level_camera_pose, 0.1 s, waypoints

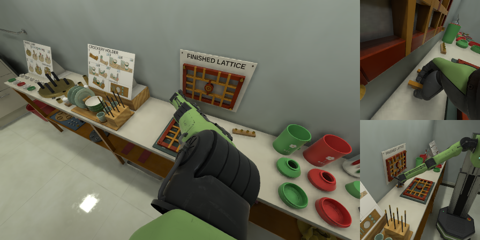R 101 687 681, 9 93 35, 97 0 -25, 23, tips 15 28 125, 24 66 125, 7 66 125, -10 40 66. Base. Head -65 48. Camera 708, 0 74 67, 100 0 0
R525672420509593535597500475023t500500500i500500500m500500500r500500500 B500500500 E500500

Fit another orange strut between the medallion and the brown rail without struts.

R525672420508593535597500477008t500509500i500493500m500492500r500499499 E501500
